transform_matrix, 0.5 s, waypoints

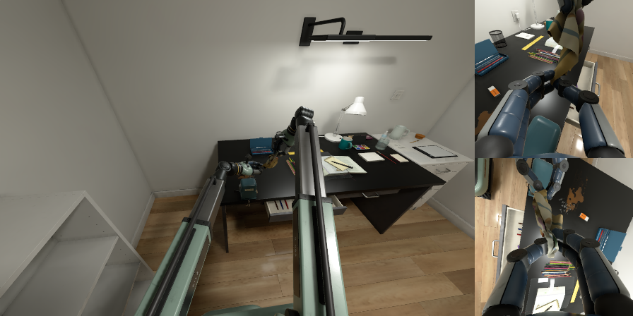R 722 -305 1049, 23 25 -94, 91 28 30, 0, tips 0 -7 147, 12 4 147, -12 5 149. L 705 -217 964, 37 -86 -35, -92 -39 -1, 0, tips 0 5 147, 12 -6 148, -12 -6 148. Camera 47 -11 1535, 80 -9 -60, -11 -99 0
right matrix: -0.336 0.913 0.234 0.722 0.928 0.278 0.246 -0.305 0.160 0.300 -0.941 1.049; gripper: 0.000; thumb: 0.000 -0.007 0.147; index: 0.012 0.004 0.147; middle: -0.012 0.005 0.149
left matrix: 0.132 -0.921 0.367 0.705 -0.327 -0.390 -0.861 -0.217 0.936 -0.006 -0.353 0.964; gripper: 0.000; thumb: 0.000 0.005 0.147; index: 0.012 -0.006 0.148; middle: -0.012 -0.006 0.148

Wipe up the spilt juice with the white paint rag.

right matrix: -0.335 0.912 0.234 0.722 0.928 0.278 0.246 -0.306 0.159 0.300 -0.941 1.049; thumb: 0.000 0.005 0.141; index: 0.012 -0.002 0.144; middle: -0.012 -0.007 0.143
left matrix: 0.208 -0.898 0.389 0.701 -0.420 -0.441 -0.793 -0.188 0.883 0.001 -0.469 1.021; thumb: 0.000 -0.007 0.142; index: 0.012 0.003 0.144; middle: -0.012 0.003 0.144
